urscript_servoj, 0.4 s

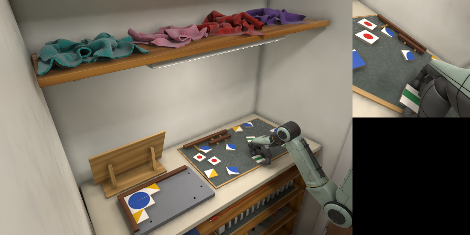R joints -7 -3 140 -8 -101 9, 478 42 12, 0 0 -100, 100 -10 0, 34, tips 20 20 134, 21 93 135, 8 52 90, -14 48 80. Torso joints 531. Camera -152 783 769, 79 -38 -48, -46 -89 -6
servoj([-0.1255, -0.0562, 2.4484, -0.1339, -1.7547, 0.1543])
rq_move(180)
set_thumb([0.020, 0.020, 0.134])
set_index([0.021, 0.093, 0.135])
set_middle([0.008, 0.052, 0.090])
set_ring([-0.014, 0.048, 0.080])
set_torso([0.531])

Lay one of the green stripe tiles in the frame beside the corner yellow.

servoj([-0.1259, -0.0702, 2.4363, -0.1337, -1.7294, 0.1577])
rq_move(192)
set_thumb([0.022, 0.025, 0.129])
set_index([0.022, 0.088, 0.130])
set_middle([0.008, 0.052, 0.089])
set_ring([-0.014, 0.049, 0.079])
